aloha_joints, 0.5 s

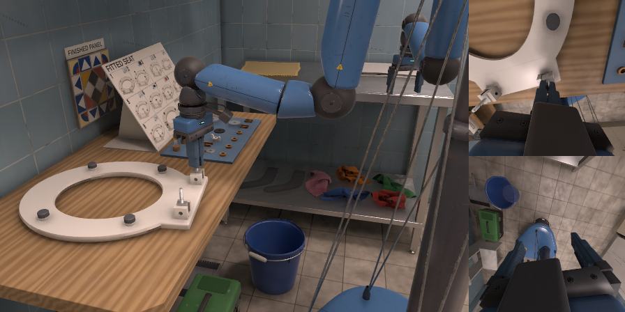R joints 50 -8 118 0 -110 -15, 270 -442 112, 0 0 -100, -57 -82 0, 94. L joints 33 -1 104 0 -103 -20, 373 410 76, 0 0 -100, 23 -97 0, 6. Torso joints 831. Base. Camera -369 936 509, 68 -60 -42, -67 -74 -2
[0.584, -0.010, 1.813, -0.004, -1.801, -0.348, 0.07, 0.874, -0.145, 2.066, 0.000, -1.919, -0.270, 1.00, 0.831, 0.000, 0.000, 0.000]

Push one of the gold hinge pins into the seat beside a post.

[0.584, -0.008, 1.843, -0.003, -1.832, -0.348, 0.26, 0.874, -0.145, 2.066, 0.000, -1.919, -0.270, 1.00, 0.831, 0.000, 0.000, 0.000]
